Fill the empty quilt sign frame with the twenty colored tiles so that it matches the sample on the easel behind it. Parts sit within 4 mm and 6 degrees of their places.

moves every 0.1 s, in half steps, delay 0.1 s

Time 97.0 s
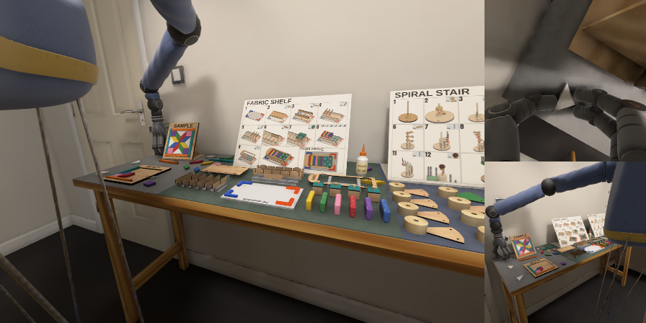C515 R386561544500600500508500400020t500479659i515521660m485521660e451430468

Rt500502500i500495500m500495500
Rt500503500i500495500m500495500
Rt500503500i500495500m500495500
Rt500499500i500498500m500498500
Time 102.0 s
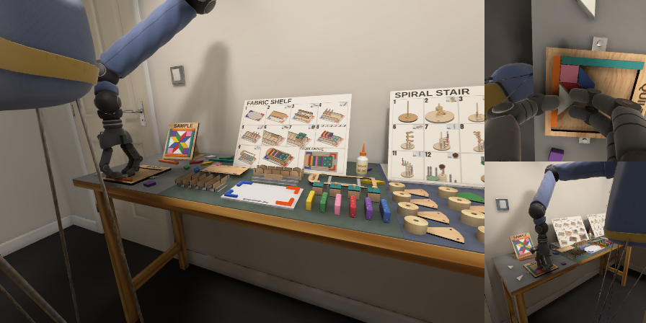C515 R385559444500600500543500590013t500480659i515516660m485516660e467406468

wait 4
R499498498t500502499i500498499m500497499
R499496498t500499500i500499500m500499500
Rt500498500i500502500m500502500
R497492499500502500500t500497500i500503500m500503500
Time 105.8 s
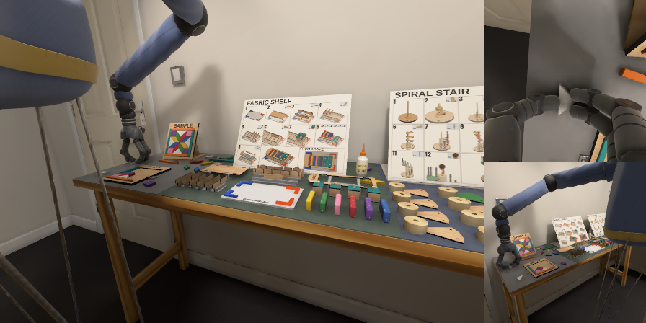C515 R369561503500600500594500466013t500481658i515516660m485517660e458422468

Rt500503499m500497499
Ri500497499
hold
hold
R499496498
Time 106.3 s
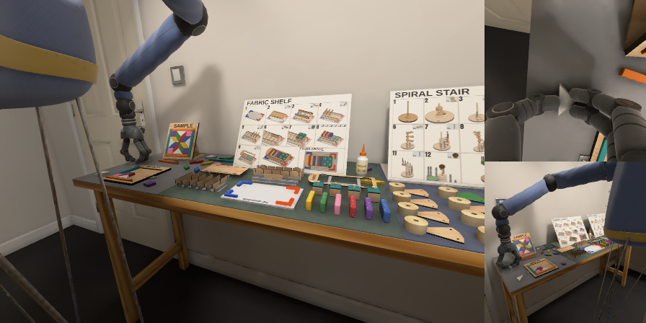C515 R369561503500600500594500466013t500481659i515516660m485517660e458422468

R498492497
R499484494
R501476486
R509466460500502500500
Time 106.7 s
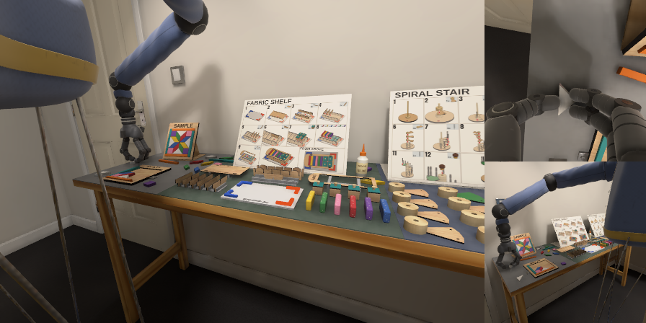C515 R369559502500600500594500466013t500481659i515516660m485517660e459420468

R516462433500506500500
R524468405500506500500
R527482387499506498500t500504498e546494496
R527496380499508498500i500497498m500496498e539502496
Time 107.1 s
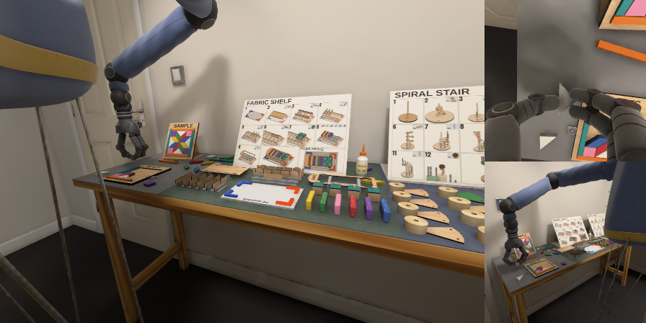C515 R374553483500600501593500462013t500481659i515516660m485517660e469417468

R528506382497508499500t500505498i500496498e538516494
R523514401497506499500e529520495
R519522424497504499500
R509518456
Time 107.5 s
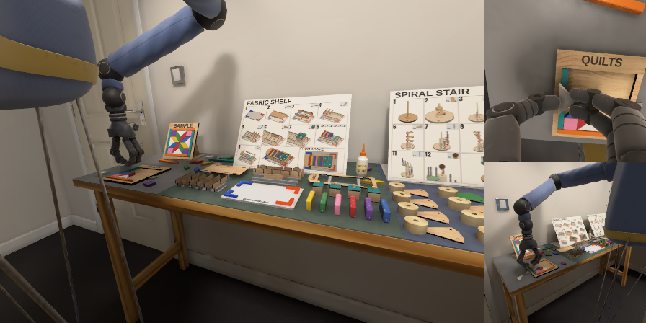C515 R380556461500600501591500458013t500481659i515516660m485517660e475420467

R502508480499502498500t500503498i500497499m500497499
R499502494
hold
hold
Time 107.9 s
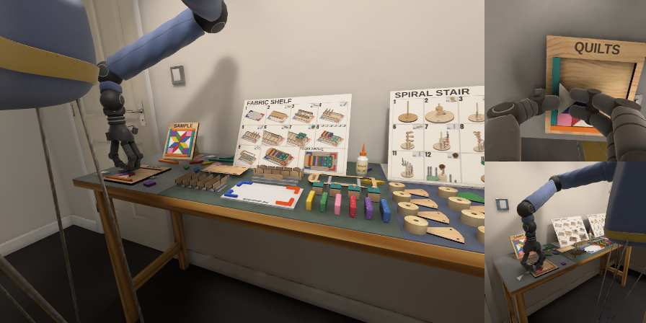C515 R380557460501600500590499457013t500481659i515516660m485517660e475421467

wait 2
R499502498
R500506500
R497506499
R496504498
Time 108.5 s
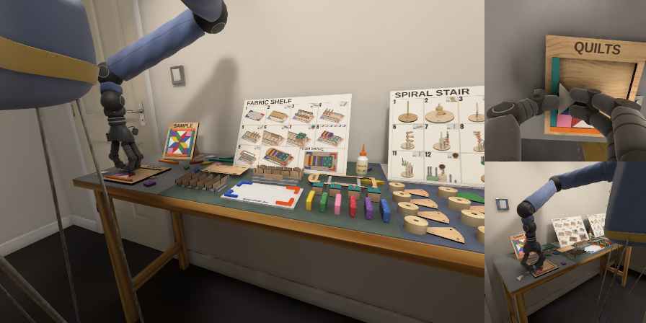C515 R380558461501600500590499457013t500481659i515516660m485517660e475422467

R494502494
R494500494
R495500496
hold
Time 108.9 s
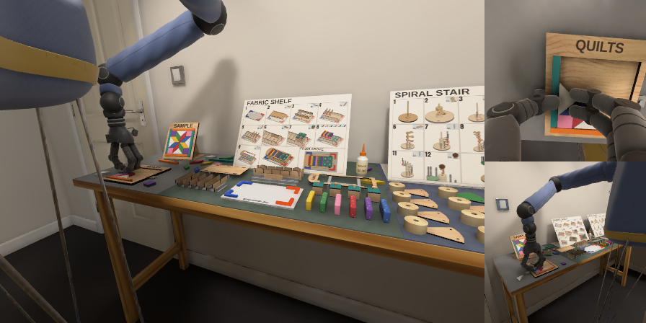C515 R379559460501600500590499457013t500481659i515516660m485517660e474423467

R499500498
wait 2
Rt500502499i500499499m500499499
R498496497t500501500i500501500m500500501
R499494498t500498500i500502500m500502500
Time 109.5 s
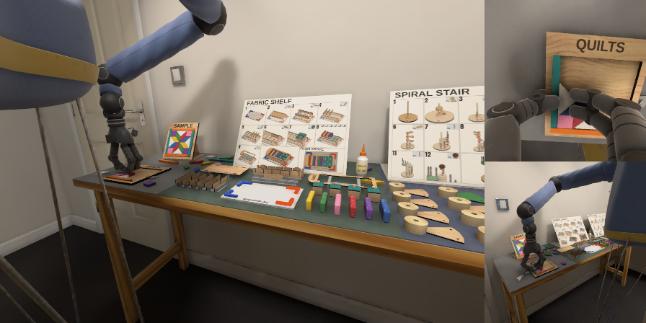C515 R379559460501600500590499457013t500481659i515516660m485517661e474423467

R502490499t500497500i500503500m500503500
R515478503500492500500t500494500i500507500m500506500
R535468508500484500500t500496500m500505500
R569464515500468500500
